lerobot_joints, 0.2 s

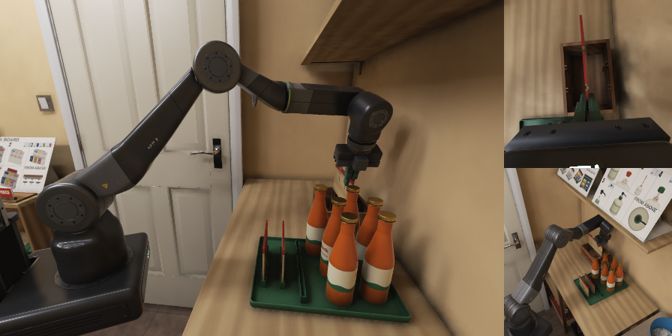R joints 8 56 37 21 80 104, 766 -77 172, 16 34 -93, 91 -41 0, 3. Torso joints 463. Base. Camera 281 -590 414, 31 90 -29, 94 -33 -1
{"j1.pos": 7.7, "j2.pos": 55.9, "j3.pos": 37.4, "j4.pos": 21.3, "j5.pos": 80.4, "j6.pos": 104.0, "grip.pos": 3, "t1.pos": 462.5, "forward.pos": 0.0, "left.pos": 0.0, "turn_left.pos": 0.0}

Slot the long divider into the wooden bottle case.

{"j1.pos": 7.8, "j2.pos": 56.9, "j3.pos": 39.0, "j4.pos": 21.5, "j5.pos": 78.1, "j6.pos": 103.0, "grip.pos": 0, "t1.pos": 462.5, "forward.pos": 0.0, "left.pos": 0.0, "turn_left.pos": 0.0}
